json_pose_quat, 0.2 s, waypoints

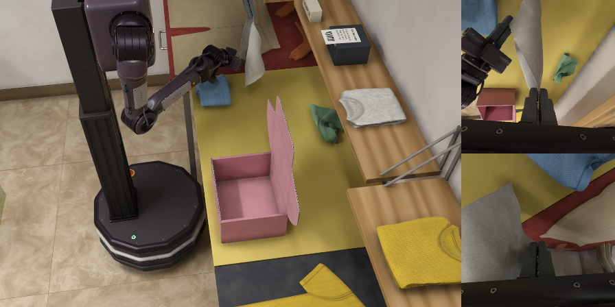R 452 113 128, 55 54 -64, -70 72 0, 2. L 498 108 342, 21 -49 -85, 98 10 18, 3. Base. Camera 153 -1455 1397, 11 65 -75, 98 -17 -1
{"right": {"position": [0.452, 0.113, 0.128], "rotation": [0.394, -0.340, 0.839, 0.161], "gripper": 0.002}, "left": {"position": [0.498, 0.108, 0.342], "rotation": [0.252, 0.660, 0.699, -0.110], "gripper": 0.003}, "base": [0.000, 0.000, 0.000]}

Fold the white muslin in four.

{"right": {"position": [0.452, 0.112, 0.129], "rotation": [0.393, -0.341, 0.839, 0.158], "gripper": 0.000}, "left": {"position": [0.498, 0.107, 0.342], "gripper": 0.005}, "base": [0.000, -0.001, -0.001]}
